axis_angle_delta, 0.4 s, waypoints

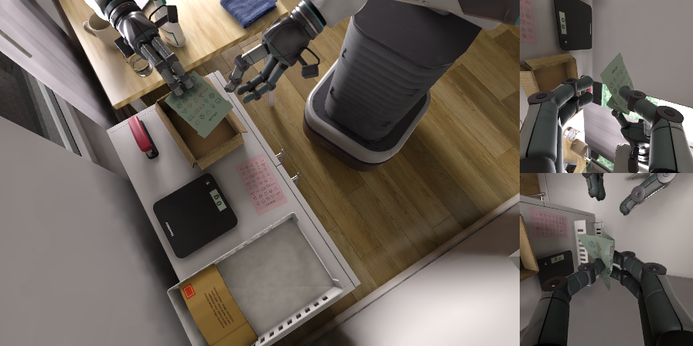R 676 -241 270, 20 91 -36, 8 35 93, 1, tips 0 -10 144, 12 7 147, -12 7 147. L 610 -157 260, 83 -30 -47, 44 -16 88, 33, tips 0 25 146, 12 -25 147, -12 -25 147. Camera 808 78 731, -19 -21 -96, -62 79 -5

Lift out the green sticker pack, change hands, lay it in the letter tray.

right position: 0.0 0.0 0.0; gripper: 0.0; thumb: 0.0 0.6 -0.2; index: 0.0 -0.6 -0.2; middle: 0.0 -0.7 -0.3
left position: 4.3 -2.5 -1.3; rotation: -0.10 -0.01 0.99 3.2; gripper: 1.9; thumb: 0.0 -0.8 0.0; index: 0.0 0.7 0.0; middle: 0.0 0.7 0.0
